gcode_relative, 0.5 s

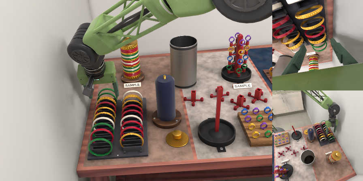R 1113 54 946, 22 -27 -94, 78 63 0, 79. Base. Camera 464 584 1515, 56 -60 -57, -77 -63 -10

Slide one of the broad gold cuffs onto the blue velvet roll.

G91 G1 X0.5 Y-0.4 Z-14.1 A0.5 B0.0 C-0.1 S79.0
